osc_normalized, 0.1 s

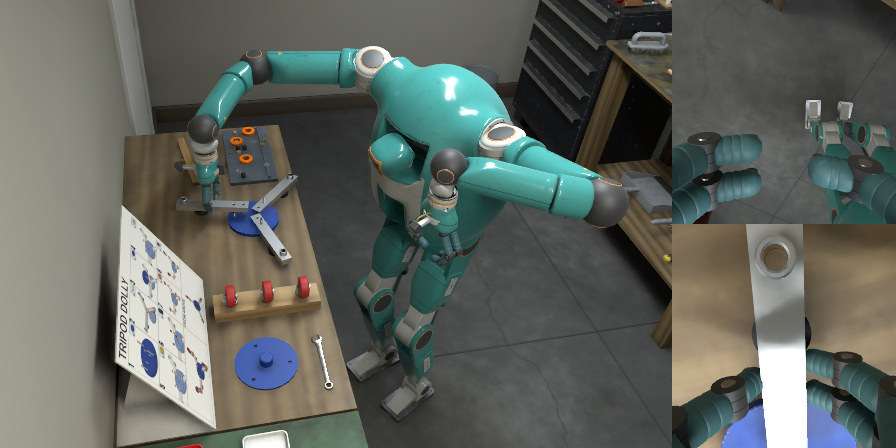R 528 -290 55, 0 1 -100, -61 -79 0, 22, tips 0 -20 145, 12 19 146, -12 19 146. L 309 304 213, 0 0 -100, 0 -100 0, 26, tips 0 23 129, 12 -21 131, -12 -21 131. Base. Camera 1143 955 1187, -49 -57 -66, -79 61 5

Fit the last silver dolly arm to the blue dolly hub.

[0.000, -0.001, -0.016, 0.000, 0.000, 0.000, 0.88, 0.000, 0.000, 0.000, 0.000, 0.000, 0.000, 0.000, 0.000, 0.000, 0.000, 0.000, 0.000, 0.000, 0.000, 0.000, 0.59, 0.000, 0.000, 0.000, 0.000, 0.000, 0.000, 0.000, 0.000, 0.000, 0.000, 0.000, 0.000]
